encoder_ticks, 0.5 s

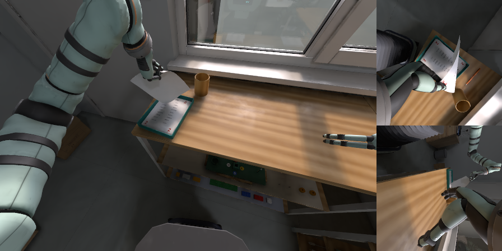R joints -8 78 38 112 140 -80 -70, 454 -413 127, 57 0 -82, -1 100 0, 81, tips 13 -19 99, 18 98 99, 3 98 100. L joints 87 49 -30 101 122 -138 -89, 621 147 229, 82 -29 -50, 47 -17 87, 0, tips 12 -38 105, 14 -47 105, 5 -37 57. Torso joints 119. Base. Head 6 36. Camera 235 8 451, 59 9 -80, 10 -99 -3
1953,2933,2482,3318,3638,1138,1255,81,13,-19,99,18,98,99,3,98,100,3036,2605,1708,3192,3440,473,1031,0,12,-38,105,14,-47,105,5,-37,57,119,0,0,2048,2118,2457

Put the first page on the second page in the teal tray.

1954,2933,2480,3317,3637,1139,1255,81,13,-19,99,18,98,99,3,99,100,2878,2631,1687,3427,3364,534,1128,0,13,-42,103,14,-42,104,5,-37,58,120,0,0,2048,2118,2457
